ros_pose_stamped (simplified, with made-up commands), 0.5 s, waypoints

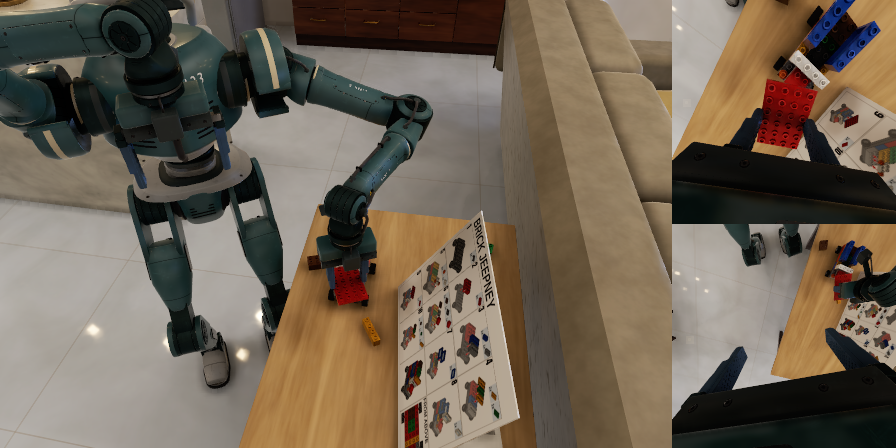R 416 15 505, 0 0 -100, 0 100 0, 110. L 413 263 141, 1 0 -100, 9 100 0, 57. Base. Camera 1013 58 929, -68 21 -70, 32 95 -3
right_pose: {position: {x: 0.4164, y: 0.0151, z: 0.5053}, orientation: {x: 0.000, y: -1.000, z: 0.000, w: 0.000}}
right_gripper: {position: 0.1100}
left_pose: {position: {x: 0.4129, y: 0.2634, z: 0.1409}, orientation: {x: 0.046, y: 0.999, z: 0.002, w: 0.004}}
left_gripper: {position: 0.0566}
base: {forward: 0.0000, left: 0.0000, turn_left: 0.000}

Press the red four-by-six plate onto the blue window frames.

right_pose: {position: {x: 0.4164, y: 0.0148, z: 0.5053}, orientation: {x: 0.000, y: -1.000, z: 0.000, w: 0.000}}
left_pose: {position: {x: 0.3297, y: 0.3069, z: 0.1425}, orientation: {x: 0.228, y: 0.974, z: -0.002, w: 0.001}}
left_gripper: {position: 0.0467}
base: {forward: -0.0002, left: 0.0001, turn_left: 0.000}
